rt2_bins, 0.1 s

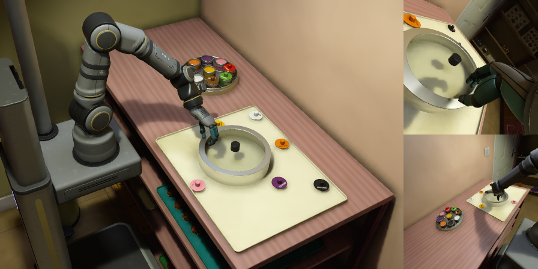R 389 -149 85, 2 -13 -99, 16 -98 13, 28, tips 13 19 104, 18 60 105, 3 60 105. Base. Camera -244 -1098 1141, 40 62 -67, 86 -50 5

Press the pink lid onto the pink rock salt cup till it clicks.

0 115 113 126 126 128 119 165 128 128 128 128 128 128 128 128 128 128 128 128
